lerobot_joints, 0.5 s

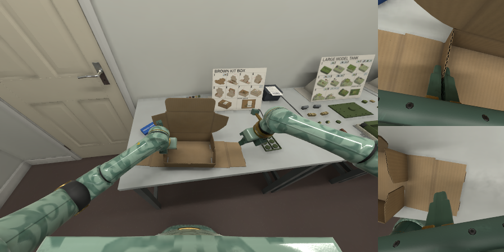R joints 57 57 -68 107 91 -80 51, 468 -248 903, 20 23 -95, 35 -93 -16, 0. L joints 35 21 -52 102 50 -106 86, 485 111 842, 42 0 -91, 0 -100 -1, 3. Torso joints 366. Base. Head 0 49. Camera 134 0 1400, 66 0 -75, 0 -100 0
{"right_j1.pos": 57.5, "right_j2.pos": 57.1, "right_j3.pos": -68.3, "right_j4.pos": 107.5, "right_j5.pos": 91.2, "right_j6.pos": -79.8, "right_j7.pos": 50.6, "right_grip.pos": 0, "left_j1.pos": 34.9, "left_j2.pos": 21.3, "left_j3.pos": -52.4, "left_j4.pos": 101.5, "left_j5.pos": 49.7, "left_j6.pos": -105.8, "left_j7.pos": 85.9, "left_grip.pos": 2, "t1.pos": 366.3, "forward.pos": 0.0, "left.pos": 0.0, "turn_left.pos": 0.0, "pan.pos": 0.1, "tilt.pos": 48.7}

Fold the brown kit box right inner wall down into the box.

{"right_j1.pos": 45.5, "right_j2.pos": 60.9, "right_j3.pos": -64.0, "right_j4.pos": 95.1, "right_j5.pos": 88.6, "right_j6.pos": -55.6, "right_j7.pos": 42.8, "right_grip.pos": 0, "left_j1.pos": 33.6, "left_j2.pos": 23.9, "left_j3.pos": -50.3, "left_j4.pos": 102.8, "left_j5.pos": 51.0, "left_j6.pos": -99.7, "left_j7.pos": 83.6, "left_grip.pos": 4, "t1.pos": 366.3, "forward.pos": 0.0, "left.pos": 0.0, "turn_left.pos": 0.0, "pan.pos": 0.2, "tilt.pos": 48.7}
